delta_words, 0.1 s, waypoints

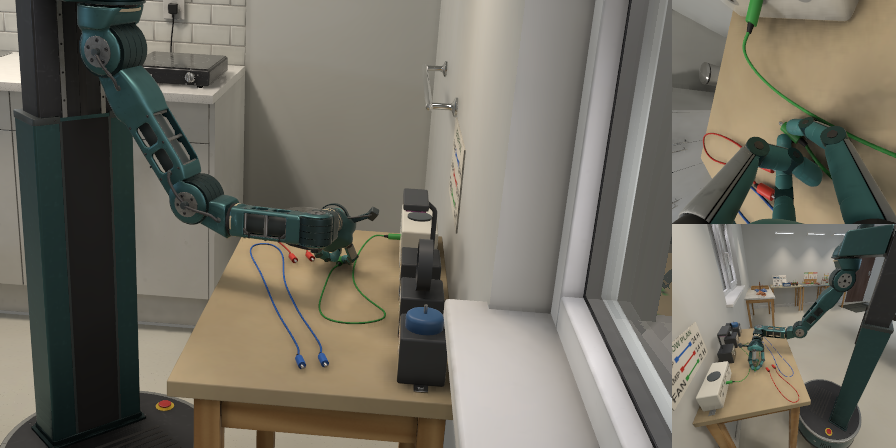R 45 704 1813, 18 75 64, -19 66 -72, 20, tips 0 29 106, 11 6 152, -11 6 152. Base. Camera 1487, 2 33 94, 100 -5 0

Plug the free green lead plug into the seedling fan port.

R left 2 down 4 away 1 tipaway 1 tipleft 1 open 17t500500501i511506500m484509501 B500500500
